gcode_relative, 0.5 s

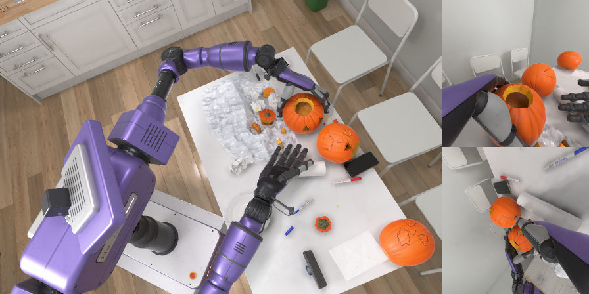R 624 598 256, -6 88 47, 18 47 -86, 52, tips 97 182 130, 47 251 170, 8 268 179, -31 254 170, -70 215 149. L 594 831 89, 24 -51 -83, -91 -41 -1, 168, tips 21 19 213, 36 -202 206, 5 -201 208, -23 -194 207, -48 -187 176. Camera 754 65 1489, -30 30 -91, 90 40 -17

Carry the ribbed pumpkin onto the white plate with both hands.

T1 G91 G1 X1.4 Y10.2 Z-10.6 A0.3 B-0.1 C-0.1 S51.7
T2 G91 G1 X4.3 Y-17.9 Z-0.7 A-0.1 B0.1 C-3.2 S168.0
